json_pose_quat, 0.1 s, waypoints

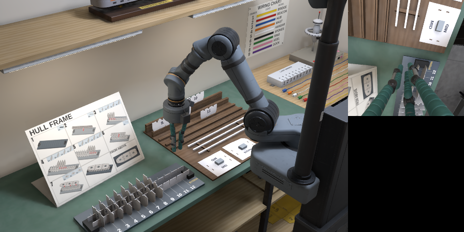R 442 265 108, 0 0 -100, -60 -80 0, 18. Base. Camera -621 1197 1125, 64 -56 -53, -65 -76 1
{"arm": {"position": [0.442, 0.265, 0.108], "rotation": [0.001, 0.949, -0.317, -0.002], "gripper": 0.018}, "base": [0.000, 0.000, 0.000]}

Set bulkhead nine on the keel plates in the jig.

{"arm": {"position": [0.493, 0.209, 0.112], "rotation": [0.000, 0.892, -0.453, 0.000], "gripper": 0.017}, "base": [0.000, 0.001, 0.000]}
